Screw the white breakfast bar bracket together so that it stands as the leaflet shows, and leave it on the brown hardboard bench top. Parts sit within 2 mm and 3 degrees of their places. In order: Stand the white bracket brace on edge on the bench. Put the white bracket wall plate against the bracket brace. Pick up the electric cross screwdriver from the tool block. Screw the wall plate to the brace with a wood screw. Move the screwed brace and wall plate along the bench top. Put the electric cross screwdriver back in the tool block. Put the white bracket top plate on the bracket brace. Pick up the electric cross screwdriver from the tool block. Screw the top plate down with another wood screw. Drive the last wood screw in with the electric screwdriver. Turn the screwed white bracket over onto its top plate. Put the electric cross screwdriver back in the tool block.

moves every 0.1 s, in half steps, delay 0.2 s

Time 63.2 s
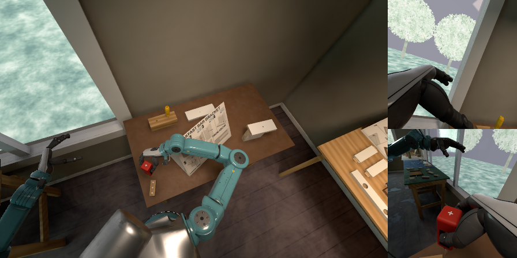C562 R467727301478582447408501540036t516520625i522571625m504571625e571698306 L391693318569538562558523422096t515510623i521397625m504396625e346707206

R500524494
R500508500
hold
hold
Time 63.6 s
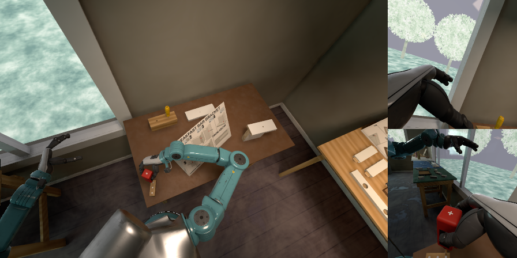C562 R467732298479582447407500537036t516520625i522571625m504571625e572700305 L391693318569538562558523422096t515510623i521397625m504396625e346707206

hold
R501508503
R503516505
R503516505
R501508503
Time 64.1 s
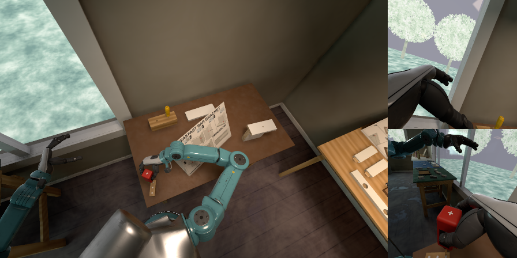C562 R468734298479582446407500537036t516520625i522571625m504571625e572701305 L391693318569538562558523422096t515510623i521397625m504396625e346706206

R500506500
R498506499
R500506500
R500506500
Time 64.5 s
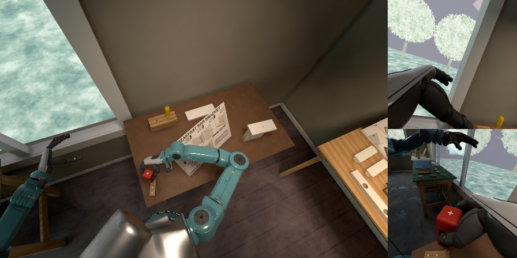C562 R468735298479582447407500537036t517520625i522571625m504571625e572702305 L391693318569538562558523422096t515510623i521397625m504396625e346706206

R502506501
Rt501533489m500489496
hold
hold
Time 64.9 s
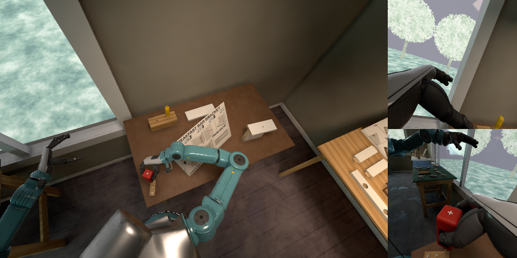C562 R468736299479582447407500537036t517520625i522571625m504571625e572702304 L391693318569538562558523422096t515510623i521397625m504396625e346707206

hold
hold
hold
hold
